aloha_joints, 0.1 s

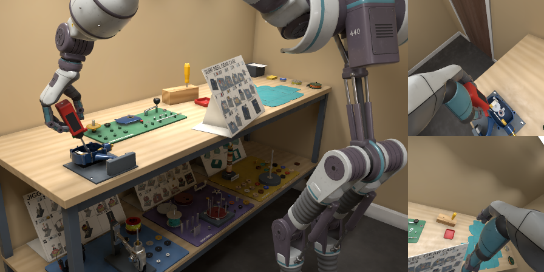R joints 119 21 -63 112 70 -114 81, 597 68 567, 0 0 -100, 100 0 0, 119, tips 21 -14 152, 30 130 154, 6 130 155. L joints 61 122 -81 100 95 -46 87, 254 860 182, 17 -37 -92, 17 -90 39, 36, tips 21 -29 153, 29 -84 154, 5 -86 154. Torso joints 500. Base. Camera -923 989 584, 83 -42 -37, -44 -90 3
[1.060, 2.133, -1.416, 1.749, 1.665, -0.801, 1.517, 0.30, 0.021, -0.029, 0.153, 0.029, -0.084, 0.154, 0.005, -0.086, 0.154, 2.083, 0.365, -1.098, 1.957, 1.225, -1.983, 1.411, 1.00, 0.021, -0.014, 0.152, 0.030, 0.130, 0.154, 0.006, 0.130, 0.155, 0.500, 0.000, 0.000, 0.000]

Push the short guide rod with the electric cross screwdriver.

[1.044, 2.144, -1.398, 1.775, 1.634, -0.806, 1.556, 0.18, 0.023, -0.063, 0.142, 0.029, -0.062, 0.147, 0.006, -0.072, 0.149, 2.082, 0.367, -1.097, 1.958, 1.225, -1.982, 1.410, 1.00, 0.021, -0.014, 0.152, 0.030, 0.130, 0.154, 0.006, 0.130, 0.155, 0.500, 0.000, 0.000, 0.000]
